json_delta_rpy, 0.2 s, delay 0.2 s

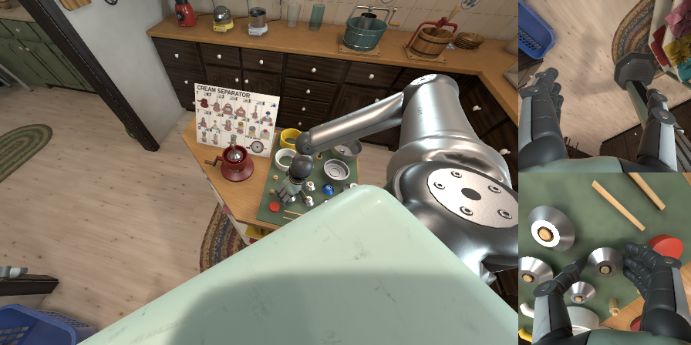R 336 -314 31, 0 1 -100, 4 100 1, 59, tips 0 -39 145, 23 37 147, 0 37 147, -23 37 147. L 348 438 365, 0 0 -100, 0 -100 0, 126, tips 0 76 145, 23 -74 147, 0 -74 147, -23 -74 147. Base. Head -29 57. Camera 114 -33 739, 47 -26 -84, -48 -88 0

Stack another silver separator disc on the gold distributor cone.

{"right": {"grip": 0.39}}
